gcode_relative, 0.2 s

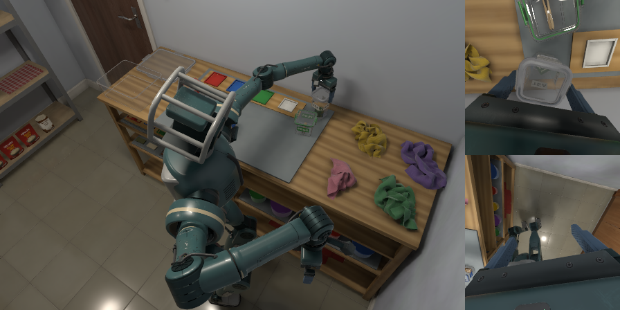R 383 -290 368, 0 0 -100, 0 -100 0, 110. L 469 627 146, 1 0 -100, -75 66 -1, 92. Base. Camera 304 -641 1254, -16 61 -78, 99 14 -9

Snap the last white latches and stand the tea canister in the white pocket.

T2 G91 G1 X-0.7 Y-1.1 Z33.7 A0.0 B0.0 C0.0 S83.0
